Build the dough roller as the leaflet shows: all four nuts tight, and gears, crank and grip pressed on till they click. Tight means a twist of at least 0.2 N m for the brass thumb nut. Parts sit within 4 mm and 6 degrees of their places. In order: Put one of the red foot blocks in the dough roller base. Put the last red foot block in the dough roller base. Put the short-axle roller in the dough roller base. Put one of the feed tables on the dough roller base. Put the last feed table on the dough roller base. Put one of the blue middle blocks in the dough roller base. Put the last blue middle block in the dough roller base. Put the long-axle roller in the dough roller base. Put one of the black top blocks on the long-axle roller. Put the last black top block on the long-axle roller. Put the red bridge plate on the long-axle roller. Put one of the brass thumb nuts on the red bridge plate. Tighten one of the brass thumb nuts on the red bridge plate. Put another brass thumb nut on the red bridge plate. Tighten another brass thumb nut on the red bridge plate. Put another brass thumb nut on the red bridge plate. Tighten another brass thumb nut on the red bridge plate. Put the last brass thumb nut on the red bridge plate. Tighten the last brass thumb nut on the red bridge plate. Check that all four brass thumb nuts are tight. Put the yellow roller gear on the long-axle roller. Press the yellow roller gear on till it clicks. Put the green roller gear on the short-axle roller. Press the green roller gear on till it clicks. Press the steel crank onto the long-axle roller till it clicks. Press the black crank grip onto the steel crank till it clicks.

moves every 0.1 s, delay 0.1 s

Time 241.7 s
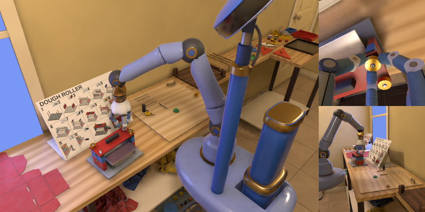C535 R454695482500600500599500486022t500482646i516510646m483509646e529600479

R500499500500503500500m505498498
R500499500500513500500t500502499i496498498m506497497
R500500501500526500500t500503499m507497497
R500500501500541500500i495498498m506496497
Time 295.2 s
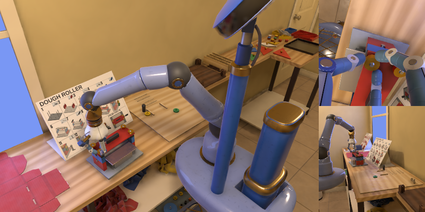C535 R435695441500600500435500576025t500480645i519503645m487518645e513607443

R501503501501469500500t500499502i499507502m495493502
R500502500500483500500t500505502i500508502m497491502
Rt500502501i500507502m499493501
Rt500505500m502496500
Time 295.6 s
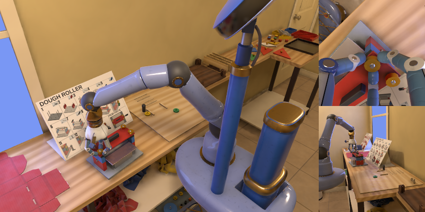C535 R435696441500600500411500546023t500481647i519509646m484511646e513607445

Rt500502499i499500500m500498500
Rt500509496i490495495m509493495
Rt500516492i481490490m517488490
Rt500520489i477487486m523486485
R500500501500503500500t500519490
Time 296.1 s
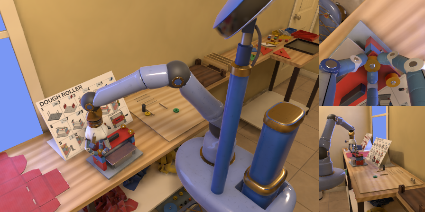C535 R435696441500600500412500547019t500484646i516509645m485510646e513607445

R500500501500519500500t500513494i485493493m516489491
R500500500500537500500i485494493m515489492
R500500500500546500500m513488492
R500500499500544500500i482496492m511486492
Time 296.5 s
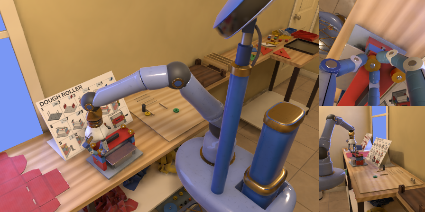C535 R436696441500600500434500575019t500484646i518506646m488513645e513607444

R499500499500528500500t500515492i479497490m511482490
R499500500500511500500t500517491i476498489m511477489
Rt500519490i477499489m514474486
Ri477500489m513473486
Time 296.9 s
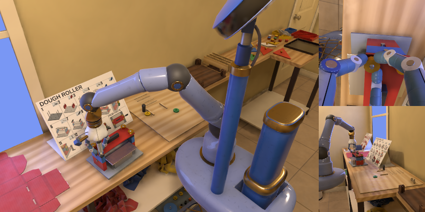C535 R435696440500600500462500593018t500484646i516503645m490516645e513608441

R501500501500501500500i477501489m512472486
R501500501500507500500m512471485
R502500501500513500500
R502500500500510500500t500520489i479502490m511469485
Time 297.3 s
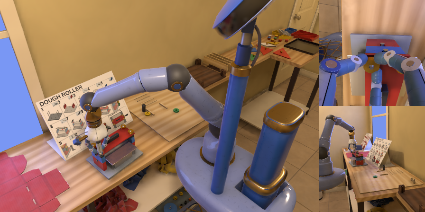C535 R435696440500600500469500595018t500484646i515504644m490516645e512608441

hold
R502500500500501500500t501520489i479504491m511468485
hold
R502500500500501500500t501519490i478505491
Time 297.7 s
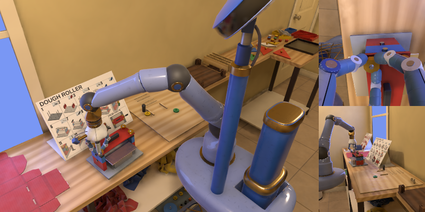C535 R435696441500600500475500597018t500484646i515504644m489515645e513608440

R501500501500506500500i476504490
R501500501500511500500i476504489m518478485
R501500501500508500500
hold
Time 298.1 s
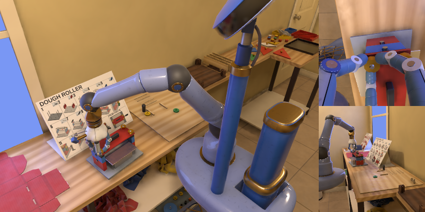C535 R435696440500600501484499599018t500484646i515506645m483508646e513608440

hold
R501500501499508500500
R501500501499513500500
R501500501500510500500
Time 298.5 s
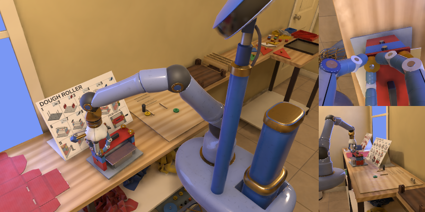C535 R435696440500600500491500600018t500484646i515506645m483508646e513608440

hold
Ri477504490m519478484
hold
Rt500514493i483500493m517487490
Rt500505498i494500498m505494497
Rt500499500i500501500m499500500
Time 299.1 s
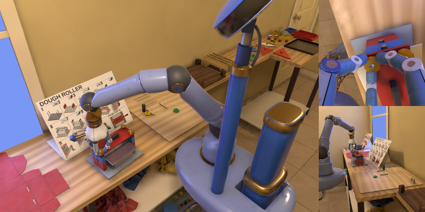C535 R435696440500600500496500600018t500484646i516506645m483509646e513608439

R501500501t500499500i500501500
Rt500499500i501502500m498500500
Rt500498499m497500500
Rt500494499i503504500m495502500
Rt500493499i504506500m494503500
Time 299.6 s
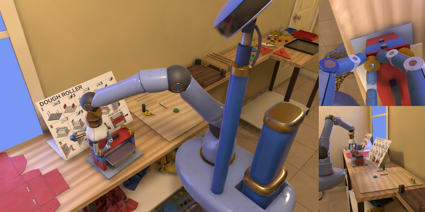C535 R435696441500600500497500600024t500481647i519506646m482510646e513608439

Rt500496501i504506501m494504501
Rt500499501i501503501m496504501
Rm497503501
R500498500m498503501
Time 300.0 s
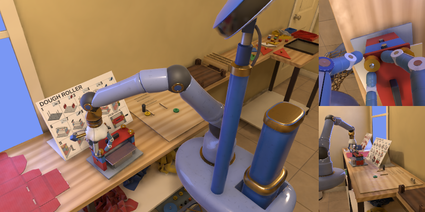C535 R435696441500600500497500600035t500475647i522512646m477513646e513608439

R500496500
R500491500m501500500
R501486500m503498500
R501482500
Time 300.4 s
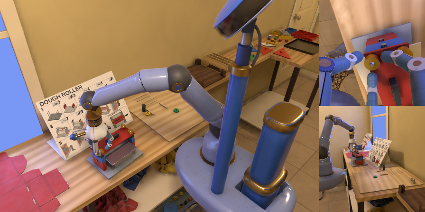C535 R435694441500600500497500600036t500475647i522512647m475515647e513608440

R500481500m502498500
R500488500
hold
hold
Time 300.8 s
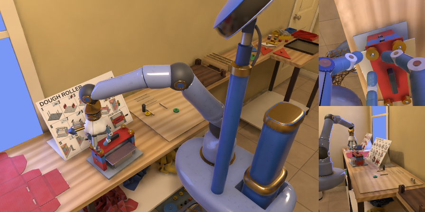C535 R435688441500600500497500600034t500475647i522512647m478513647e515606440

hold
hold
R497501503500493500500
R493502507500485500500
R489503512500476500500
